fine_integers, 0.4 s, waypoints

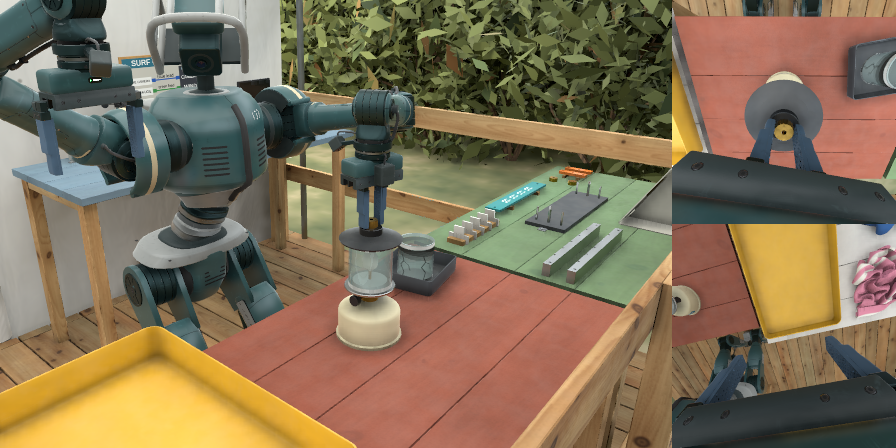R 349 -425 429, 0 0 -100, 0 -100 0, 110. L 492 13 247, 1 0 -100, 22 98 0, 26. Base. Camera 1115 -795 632, -62 70 -36, 75 66 0
34941,-42498,42895,-31406,-7,6,11000,49246,1282,24715,3449,31158,-34,2570,0,0,0

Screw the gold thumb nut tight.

34932,-42493,42890,-31404,-12,3,11000,49073,1905,28131,2388,31344,-43,8370,2,18,1
